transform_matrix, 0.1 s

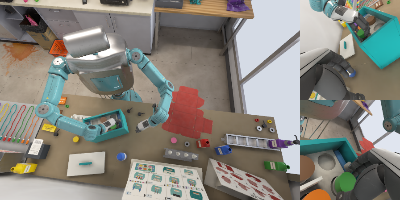R 440 -2 210, 1 0 -100, -53 84 0, 40, tips 15 18 124, 21 73 125, 4 74 125. L 500 220 263, 0 0 -100, -25 97 0, 50, tips 15 -14 124, 21 -79 125, 4 -79 125. Base. Camera 690 238 1205, -38 5 -93, 16 99 -1
right matrix: -0.845 -0.535 0.005 0.440 -0.535 0.845 0.000 -0.002 -0.004 -0.002 -1.000 0.210; gripper: 0.040; thumb: 0.015 0.018 0.124; index: 0.021 0.073 0.125; middle: 0.004 0.074 0.125
left matrix: -0.969 -0.249 -0.001 0.500 -0.249 0.969 -0.004 0.220 0.002 -0.004 -1.000 0.263; gripper: 0.050; thumb: 0.015 -0.014 0.124; index: 0.021 -0.079 0.125; middle: 0.004 -0.079 0.125
base: 0.000 0.000 0.000

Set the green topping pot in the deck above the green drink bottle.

right matrix: -0.845 -0.535 0.022 0.439 -0.535 0.845 0.006 -0.003 -0.021 -0.007 -1.000 0.206; gripper: 0.025; thumb: 0.015 0.022 0.124; index: 0.021 0.071 0.125; middle: 0.004 0.072 0.125
left matrix: -0.969 -0.249 -0.002 0.500 -0.249 0.969 -0.004 0.220 0.003 -0.004 -1.000 0.262
